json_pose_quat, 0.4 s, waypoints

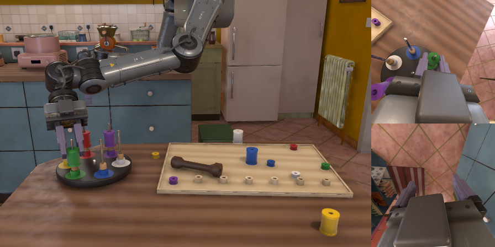R 497 -261 838, 0 0 -100, 0 -100 0, 94. L 537 669 941, -10 71 -70, 99 14 1, 28. Base. Camera 484 1438 1247, -26 -91 -31, -96 28 -1
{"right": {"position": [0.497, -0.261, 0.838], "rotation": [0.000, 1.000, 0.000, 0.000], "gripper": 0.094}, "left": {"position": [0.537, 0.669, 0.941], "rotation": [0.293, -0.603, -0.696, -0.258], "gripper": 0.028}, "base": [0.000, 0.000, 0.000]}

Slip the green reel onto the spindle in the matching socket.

{"left": {"gripper": 0.045}}
